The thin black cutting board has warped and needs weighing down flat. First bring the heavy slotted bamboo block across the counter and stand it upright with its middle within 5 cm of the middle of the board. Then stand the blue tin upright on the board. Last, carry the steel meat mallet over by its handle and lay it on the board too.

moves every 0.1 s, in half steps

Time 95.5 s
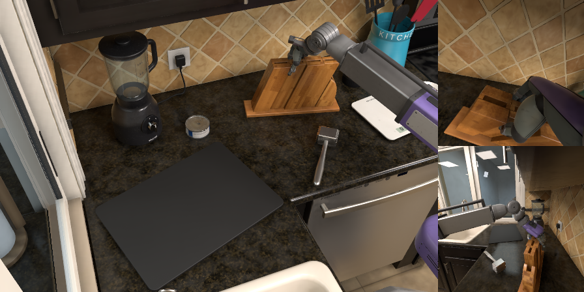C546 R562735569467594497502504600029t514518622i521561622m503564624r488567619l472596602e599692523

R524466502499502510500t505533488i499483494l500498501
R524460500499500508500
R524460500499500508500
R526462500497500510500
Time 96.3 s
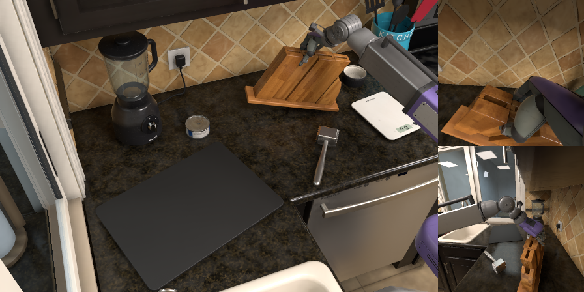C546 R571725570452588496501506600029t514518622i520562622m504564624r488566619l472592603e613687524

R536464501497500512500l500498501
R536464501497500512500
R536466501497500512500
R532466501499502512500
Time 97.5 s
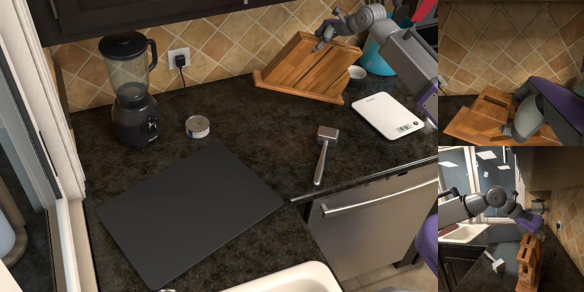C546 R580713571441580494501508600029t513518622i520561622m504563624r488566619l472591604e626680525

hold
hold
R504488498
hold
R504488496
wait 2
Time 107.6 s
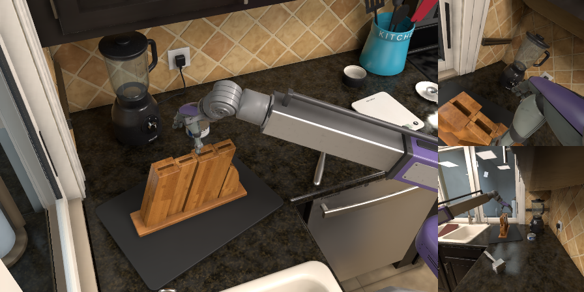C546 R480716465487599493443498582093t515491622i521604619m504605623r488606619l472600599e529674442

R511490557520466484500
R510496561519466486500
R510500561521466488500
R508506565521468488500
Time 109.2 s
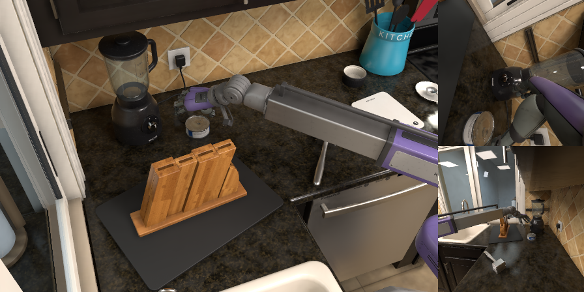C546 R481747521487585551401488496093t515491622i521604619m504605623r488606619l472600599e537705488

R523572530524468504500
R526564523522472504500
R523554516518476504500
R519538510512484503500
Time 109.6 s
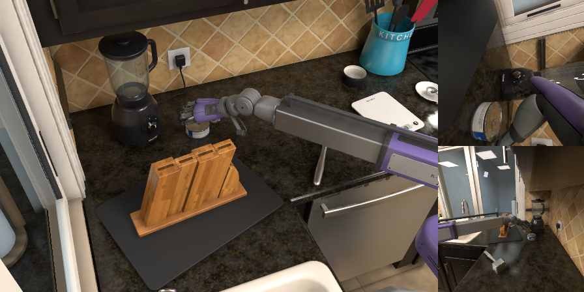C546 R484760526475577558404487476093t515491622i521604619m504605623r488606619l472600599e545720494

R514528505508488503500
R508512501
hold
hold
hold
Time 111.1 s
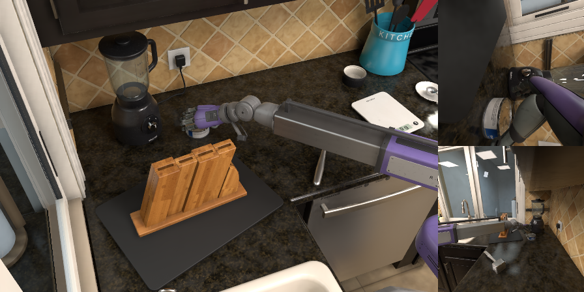C546 R483769530472576559405487472093t515491622i521604619m504605623r488606619l472600599e546729497

R489540531
R490530525
R495516514
hold
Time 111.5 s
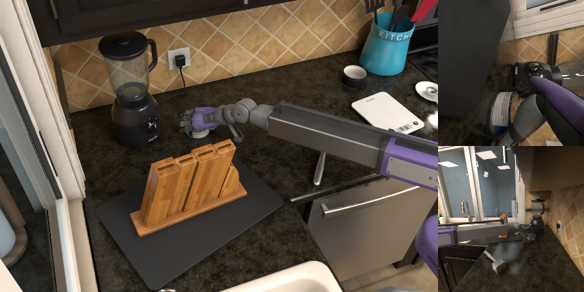C546 R481775534472576559405487472093t515491622i521604619m504605623r488606619l472600599e543735502

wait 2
Rt500504500i500497501m500496500r500496500l500499501
Rt500506500i500496501m500495500r500494500
Rm500495500
Rt500505500i500498501m500495500r500495500l500499501
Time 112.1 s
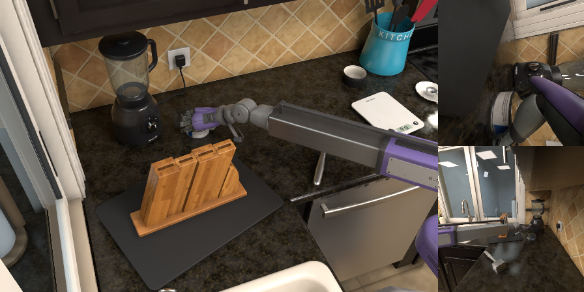C546 R481775534472576559405486472090t515495622i521600620m504601623r488601619l472599600e543735502

Rt500499500m500495500r500494500l500498501
Rm500495500l500498501
Ri500497501m500495500r500495500l500497501
Ri500496501m500495500r500495500
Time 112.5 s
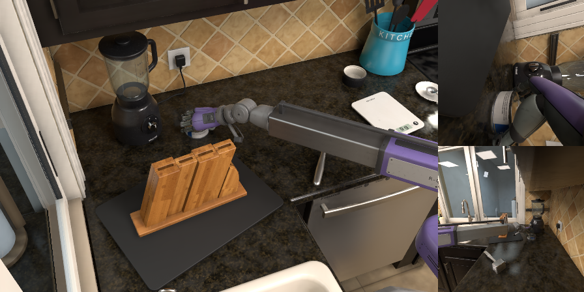C546 R481775534472576559405486472087t515494622i521598621m504595623r488594619l472596601e543735502

Ri500496501m500495500r500495500l500499500
Ri500496501m500499500r500495500l500502499
Rm500501500r500495500l500503499
Rr500495500
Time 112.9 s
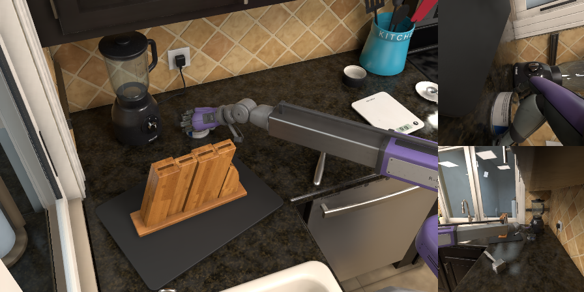C546 R481775534472576559405486472085t515494622i521595622m504593623r488588619l472598600e543735502

Rt500508501i500499500m500497500r500501500l500499501
Rt501521501i500494501m500493500r500503500l500495502
Rt501533500i499487502m500490500l500493503
Rt501533499i499486502m500489500l500494503
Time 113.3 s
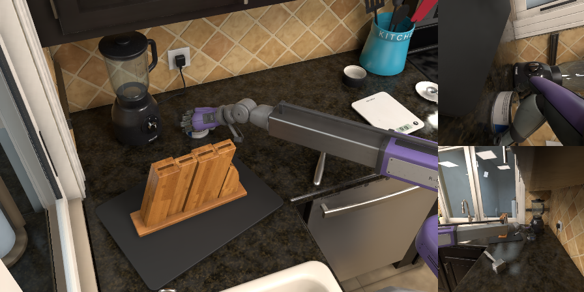C546 R481775534472576559405487472080t514498622i521594622m504593623r488590619l472593603e543735502

Rt502534497i499482502m500485499r500499500l500496502
Rr500496500l500495502
hold
Ri499482502m501485499
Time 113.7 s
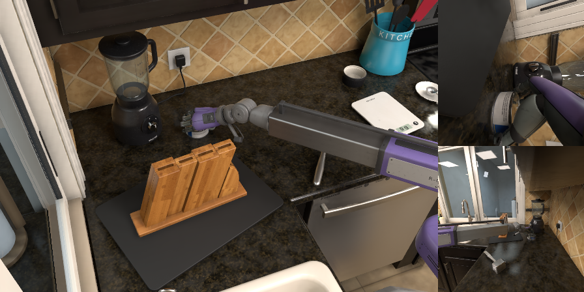C546 R481775534472576559405487472080t514498622i522594622m503593623r488588619l472587605e543735502

R504488500
R504470500
R502450500r500501500
R502440498
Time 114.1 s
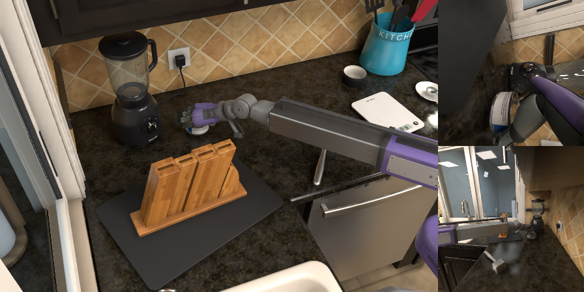C546 R481769534472576559405487472079t516498622i522593622m504592623r488587619l472587605e543731502

R502442498
R504454498t500535497i499484502m501487499r500499500
R502468498
hold
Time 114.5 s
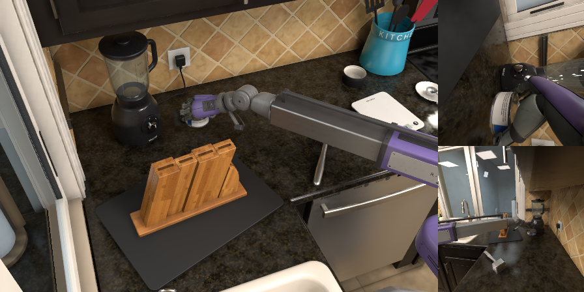C546 R481761534472576559405487472079t516497623i522592622m504592623r488587619l472587605e543724502

hold
hold
R509492485500492500500
R517488469500482500500
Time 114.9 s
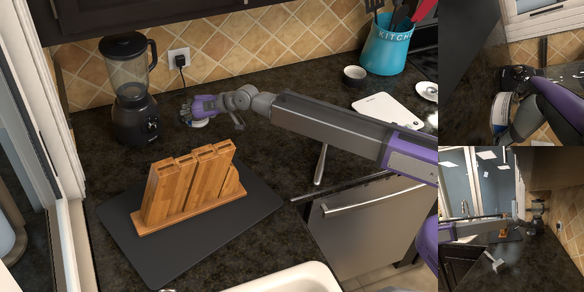C546 R482761532470576558406487469079t516497622i522592622m504592623r488587619l472587605e544723502

R525484450500470500500
R530482439500464500500
R535482429500460500500
R535484427500458500500
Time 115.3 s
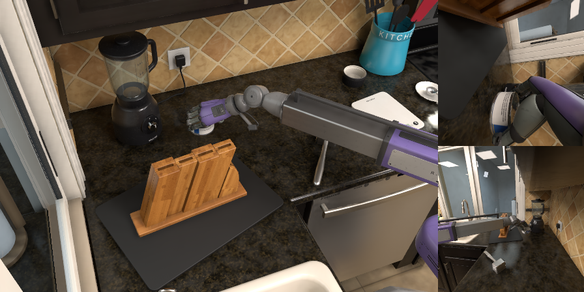C546 R487758520457575549416487447079t516497622i522592622m504592623r488587619l472587605e551721500

R535490427500456500500
R535494429500456500500
R535498431498460500500t499535497
R530500435498462500500
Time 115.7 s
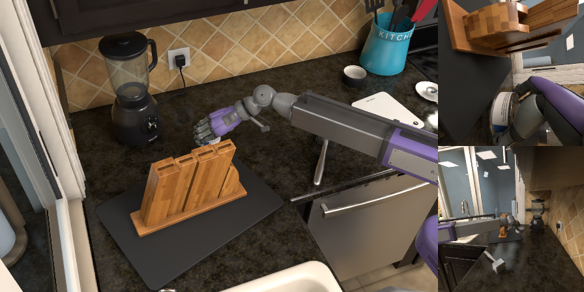C546 R493758505444575535435487425079t515497622i522592622m504592623r488587619l472587605e558720497

R525502444498468500500
R520506456500474500500
R517524469500482500500
R512542479500486500500
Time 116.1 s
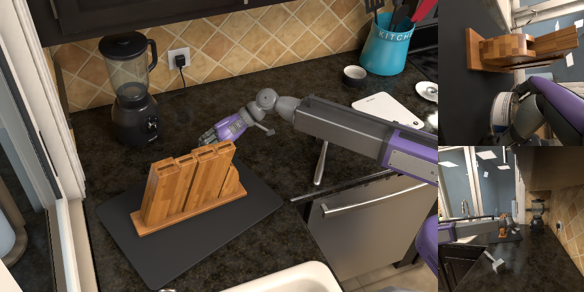C546 R496761496439575526448487415079t515498622i522592622m504592623r488587619l472587605e560722496

R507554491
R504552496
R504542498
R502528498
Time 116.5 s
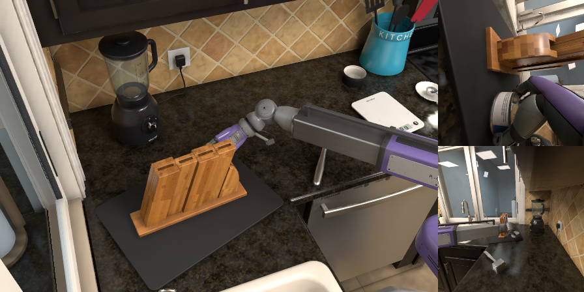C546 R496771495439575524450487414079t515498622i522592622m504592623r488587619l472587605e560732496

R502512500
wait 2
R502498498
hold
Rt502534497i497485501m501486499r500499500
Rt502526499i498488501m501490499
R502498500t500509501i499496501m500496500
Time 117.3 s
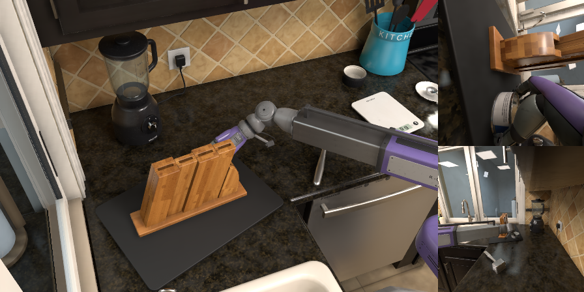C546 R496773495439575524450487414081t514496622i522592622m504593623r487587619l472587605e560733496

Rt500499500i501500500m500501500r500501500
Ri501501500l500501500
Rt500499500m500501500r500502500
Ri500501500m500501500r500502500l500502499
Rt500497500i500503499m500503500r500504500l500503499
Rt501496500i499508498m500508500r500508500l500507497
R504496498t501495500i499511497m500510500r500512500l500510496
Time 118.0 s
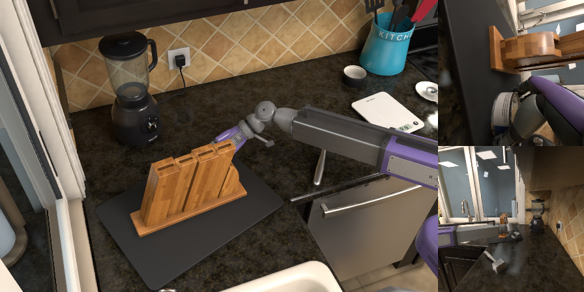C546 R496773495439575524450487414091t514492622i522599621m503599623r487594619l472592603e560733496

R515482495t501497500i499507498r500513500l500510495
R527468491r500507501l500507496
R536456485
R538454486r500502500
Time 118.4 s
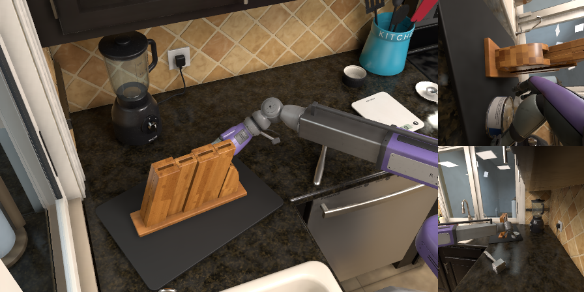C546 R501766493439575524450487414093t514490622i521604619m503605623r487603620l472601599e564729494

R531460487
R525472492
R513484495
R506492499
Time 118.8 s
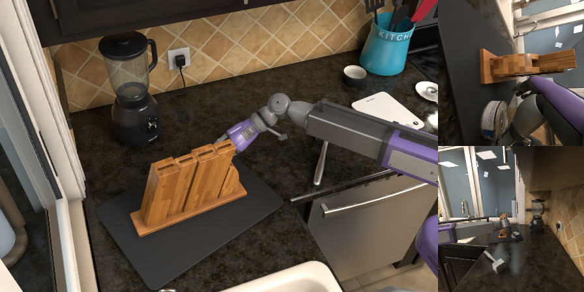C546 R505762492439575524450487414093t514490622i521604619m503605623r487606620l472601599e569724492

R502496498
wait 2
R510482501496506498500t501504500i500497501m501497500r500496500l500498501
R522462502493512493500t501507500i500493502m501494500r500493500l500495503
R536438503487520489500t500510500i500491503m500490500r500490500l500493504
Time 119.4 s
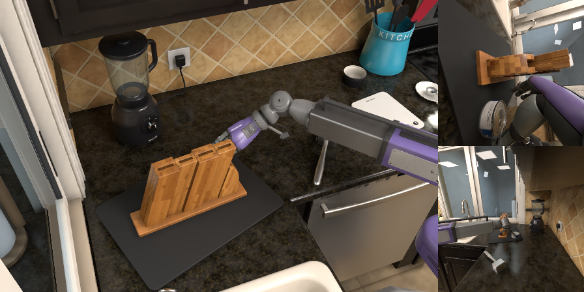C546 R507759492441577525446486417093t515493622i521601620m504602623r487602620l472599600e571721492

R544422504483526484500t500510500i500491503m500489500r500490500l500493503
R550414507482530482500t500510500i500493502m500489500r500489500l500493503
R552412507482532482500t500510500i500492502m500489500r500490500l500492503
R554414507481532484500t500510500i500491501m500489500r500490500
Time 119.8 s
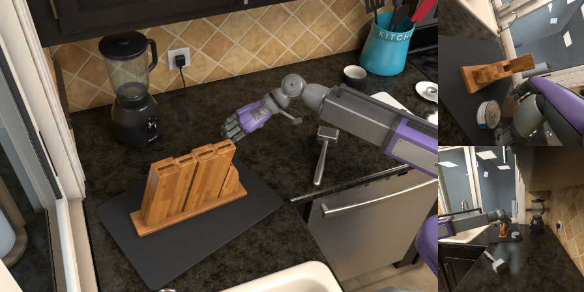C546 R517743494456586525430484431069t515505622i521591622m504589623r487589620l472590604e578705489

R555416509481532484500t500508500i500489501m500495500r500492500l500493502
R559418510481532484500t500506500i500496500m500495500r500496500l500498501
R559420510479532484500t500504500i500497500r500497500l500498501
R563424510479532486500t500499500i500498500l500499500
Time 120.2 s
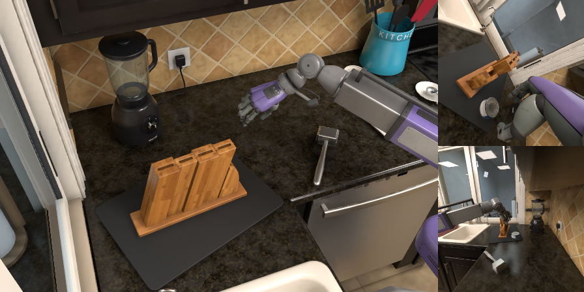C546 R529727495471593521414484451053t515514623i521583623m504581623r487582620l472585606e586689488

R565428510479532486500t500500499l500497501
R571432511479532488500i499500500m500499499
R575436513477532490500t500512498i499495500m500496499
R581444514477530492500t500501500i500500499m500500499l500501500
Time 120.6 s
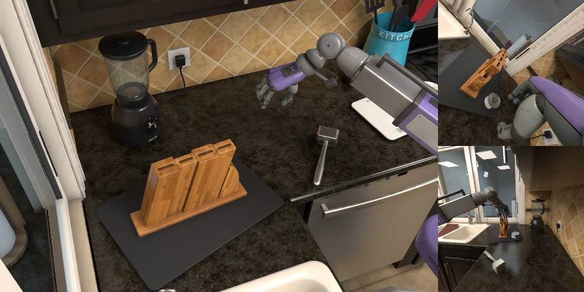C546 R543714497483598511405486473049t515516622i521580623m504579623r487581620l472582606e596676488

R587448514475530494500t500504500i500499500m500499500l501500500
R589452515474530496500t501511498i500495500m500497500
R591454515474532498500t500497500i500501500m500501500l500499500
R591456515474532498500
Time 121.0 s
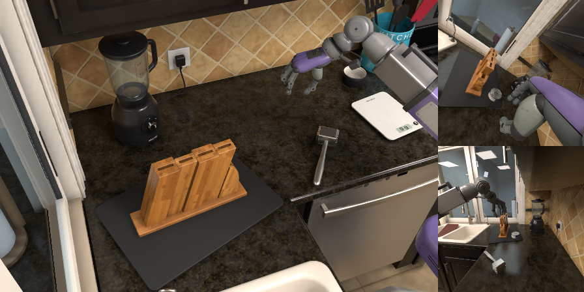C546 R560704500487599497401486497037t516524621i521576623m504577622r487581620l473582606e611668490

R593458515476532498500
R593460517476530500500m500501501
R589462515476528502500l500499500
R579466514478526502500
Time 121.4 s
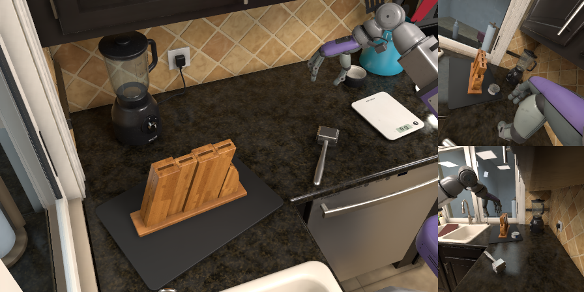C546 R578696502484597484403488520049t515515622i521580623m504580623r487581620l472581606e628663492

R567472510482522500500
R548480507488516501500l500499500
R536488505492510501500
R520494504496504500500
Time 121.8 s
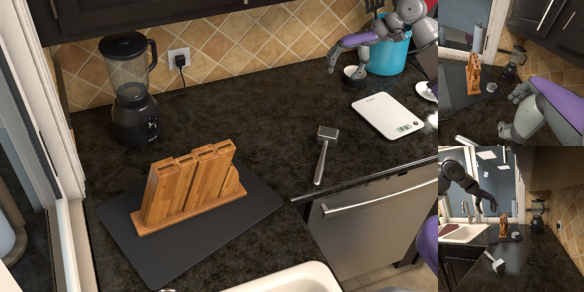C546 R588692504481595476406489534049t515515622i521580623m504580623r487581620l473580606e637661492

hold
R502498500500500500500
hold
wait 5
R504500502
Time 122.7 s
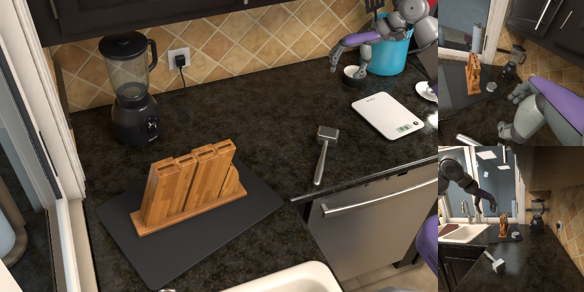C546 R589691504481595476407490534049t515515622i521580623m504580623r487581620l473580606e638661492

R504506502e500508502
R502516500e498518500
R502526498e500528500
R502534498e500536498
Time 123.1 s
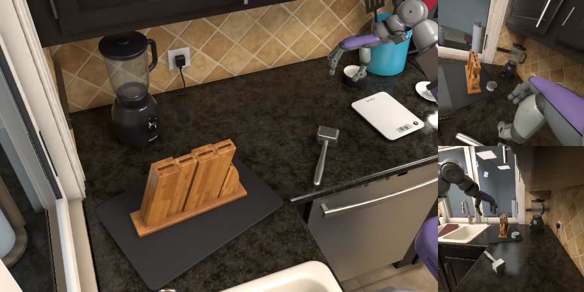C546 R589695504481595476407490534049t515515622i521580623m504580623r487581620l473580606e638664492

R504542500e502544500
R502550500e500550500
R502550500e500550500
R502544500e500544500
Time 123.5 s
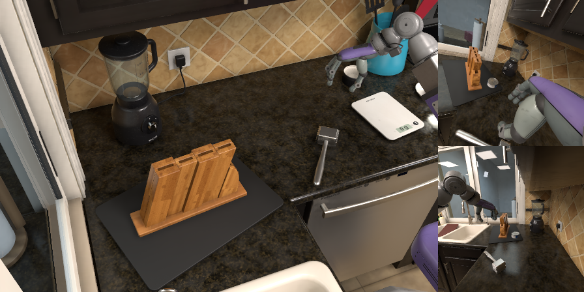C546 R589704504481595476407490534049t515515622i521580623m504580623r487581620l473580606e638673492

R504536500e500538500
R504538500e500540500
R504542498e500544500
R502534500e500536500
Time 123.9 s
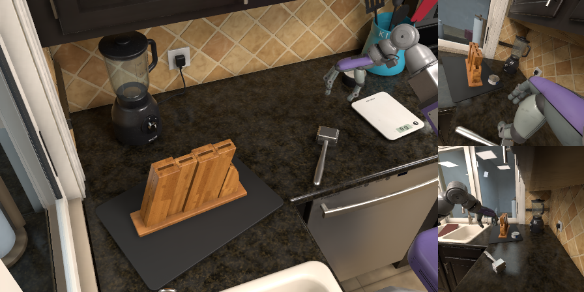C546 R589713504481595476407490534049t515515622i521580623m504580623r487581620l473580606e638682492

R502534500e498536500
R502542500e498544500
R502546498e500548500
R502540500e500542500
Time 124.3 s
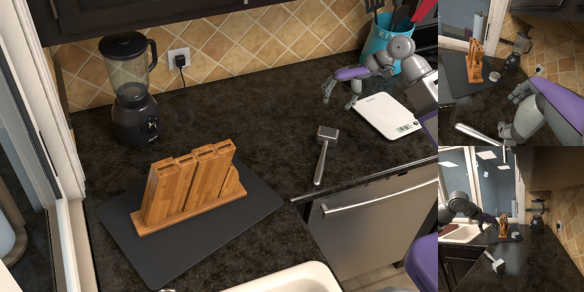C546 R589721504481595476407490534049t515515622i521580623m504580623r487581620l473580606e638690492

R504540500e500542500
R504544500e500546500
R502548498e500550500
R502540500e500542500
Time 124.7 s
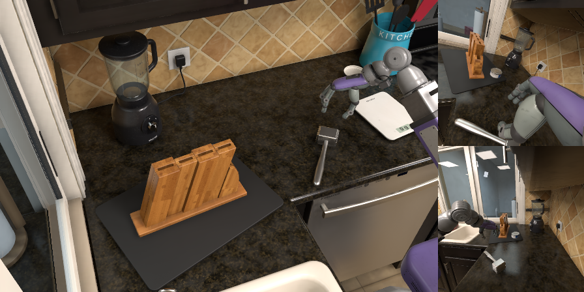C546 R589730504481595476407490534049t515515622i521580623m504580623r487581620l473580606e638699492

R502540500e500542500
R504546500e500548500
R502546498e498548498
R502548500e498548498
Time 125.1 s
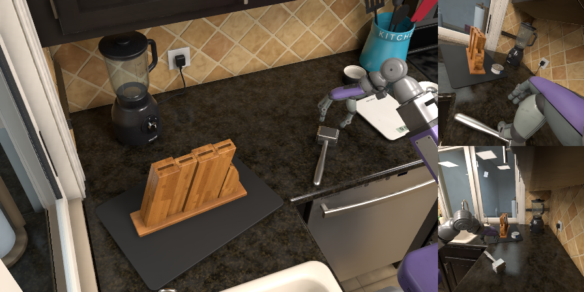C546 R589740504481595476407490534049t515515622i521580623m504580623r487581620l473580606e638709492

R502544500e500546500
R502544500e500546500
R502544500e500546500
R502548500e500550500
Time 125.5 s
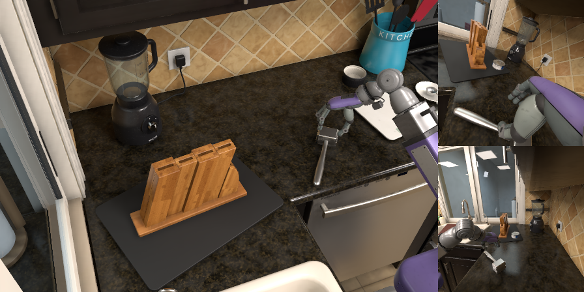C546 R589748504481595476407490534049t515515622i521580623m504580623r487581620l473580606e638718492

R504548500e500550500
R504544498e500546498
R502536498e500538498
R502528500e500530500
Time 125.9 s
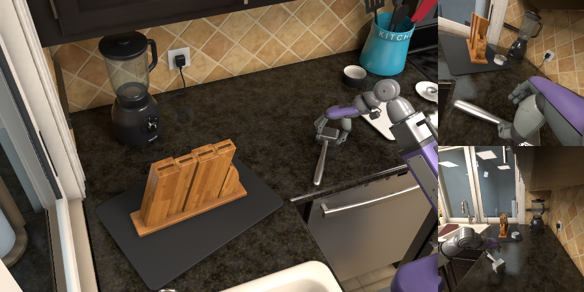C546 R589757504481595476407490534049t515515622i521580623m504580623r487581620l473580606e638727492

R502518500e498522502
R502508500
hold
hold
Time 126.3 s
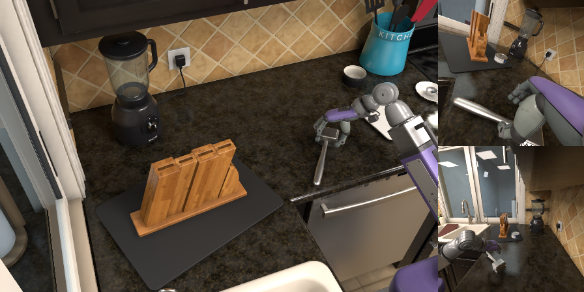C546 R589761504481595476407490534049t515515622i521580623m504580623r487581620l473580606e638730493

hold
R502514498500498500500i500498500m500498499r500499500l500498501
R501530494500496500500t500503500i500495500m500495499r500496500
R497542492t500504500m500496500r500495499l500498501
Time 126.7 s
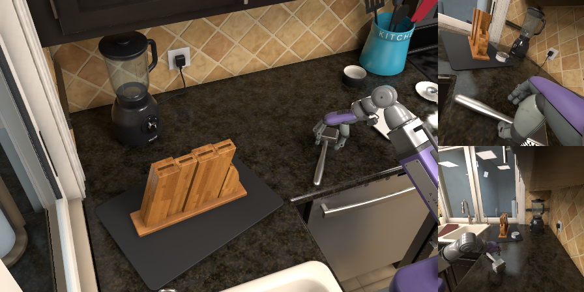C546 R589765503481595475406490533045t515516622i521577623m504577623r487579620l473578607e638732492

R495544489500498500500
R495546489500498500500t500503500
R495546489i500498500m500499500
R497538492t501511498i500493500m500496499
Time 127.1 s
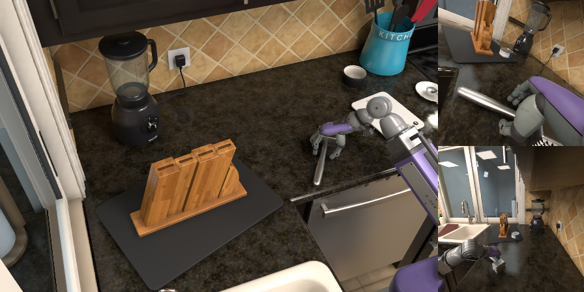C546 R587774501482595475406490532040t515520622i521575623m504575623r487575619l473578607e637740491

R498528496t500501500i501500500m500499500
R500514498i500502500m500501500
Rt499495501
Rm500501500
Rt499495501
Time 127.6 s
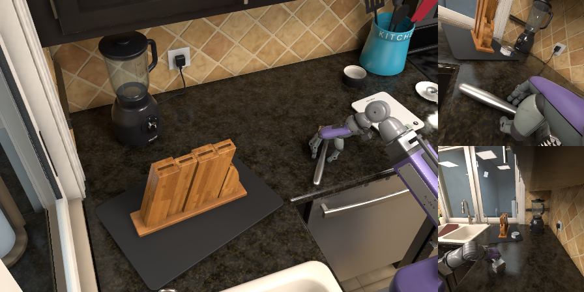C546 R587777501482595475406490532036t516524621i521575623m504575623r487575619l473578607e637743490

Rt499494501
R504498500t499499501i500497500m500497500r500497500l500497500
R504492500t499501501i500496500m500495500r500496500l500495501
R502490500t499502501i500495500m500495500
R502492500t500504500i500496500m500495500r500496500l500494500
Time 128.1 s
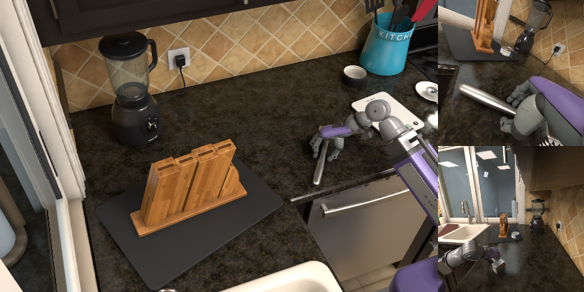C546 R587775501482595475406490532031t515525622i521571623m504570623r487572619l473573608e637743490

Rt500504500i500496500m500495500r500496500
Rt500504500i500496500m500495500
Rt500504500i500496500m500495500r500496500l500495500
Rt500504500i500495500m500495500r500496501l499495500
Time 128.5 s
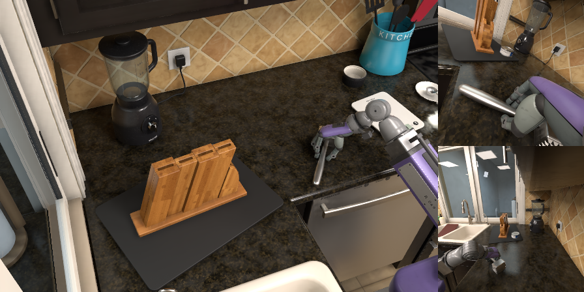C546 R587775501482595475406490532021t515529622i521566623m504564623r487567619l473567608e637742490

Rt500504500i500495500m500495500l499495500
Rt500504500i500495499m500495500r500496500l500496500
Rt500504500i500495499m500495500r500494500l500496500
Rt500501500i500499500m500499500r500493500l500496500
